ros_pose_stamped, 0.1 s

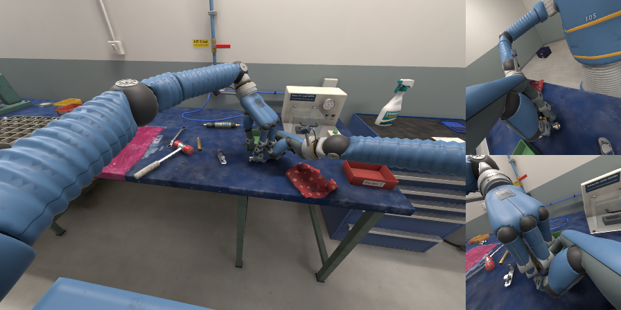R 732 -4 36, -7 78 -62, 100 9 0, 8, tips 28 51 198, 30 97 200, 11 72 101, -18 68 90. L 728 6 83, 0 0 -100, 57 82 0, 10, tips 26 -52 198, 42 -86 199, 10 -90 198, -18 -69 89. Camera 109 12 491, 79 13 -59, 16 -99 0
right_pose: {position: {x: 0.7317, y: -0.0041, z: 0.0363}, orientation: {x: -0.607, y: -0.663, z: -0.295, w: 0.324}}
right_gripper: {position: 0.0078}
right_thumb: {thumb_x: 0.0277, thumb_y: 0.0506, thumb_z: 0.1976}
right_index: {index_x: 0.0297, index_y: 0.0969, index_z: 0.1998}
right_middle: {middle_x: 0.0111, middle_y: 0.0716, middle_z: 0.1012}
right_ring: {ring_x: -0.0185, ring_y: 0.0684, ring_z: 0.0903}
left_pose: {position: {x: 0.7275, y: 0.0056, z: 0.0827}, orientation: {x: -0.301, y: -0.954, z: 0.000, w: 0.001}}
left_gripper: {position: 0.0098}
left_thumb: {thumb_x: 0.0264, thumb_y: -0.0524, thumb_z: 0.1976}
left_index: {index_x: 0.0419, index_y: -0.0864, index_z: 0.1994}
left_middle: {middle_x: 0.0098, middle_y: -0.0897, middle_z: 0.1985}
left_ring: {ring_x: -0.0184, ring_y: -0.0691, ring_z: 0.0895}

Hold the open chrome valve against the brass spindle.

right_pose: {position: {x: 0.7319, y: -0.0040, z: 0.0355}, orientation: {x: -0.607, y: -0.663, z: -0.295, w: 0.324}}
right_gripper: {position: 0.0000}
right_thumb: {thumb_x: 0.0301, thumb_y: 0.0684, thumb_z: 0.1926}
right_index: {index_x: 0.0323, index_y: 0.0785, index_z: 0.1940}
right_middle: {middle_x: 0.0111, middle_y: 0.0717, middle_z: 0.1011}
right_ring: {ring_x: -0.0184, ring_y: 0.0676, ring_z: 0.0906}
left_pose: {position: {x: 0.7275, y: 0.0060, z: 0.0814}, orientation: {x: -0.301, y: -0.953, z: 0.001, w: 0.003}}
left_gripper: {position: 0.0337}
left_thumb: {thumb_x: 0.0264, thumb_y: -0.0413, thumb_z: 0.1976}
left_index: {index_x: 0.0420, index_y: -0.0999, index_z: 0.1990}
left_middle: {middle_x: 0.0108, middle_y: -0.1063, middle_z: 0.1994}
left_ring: {ring_x: -0.0184, ring_y: -0.0670, ring_z: 0.0978}
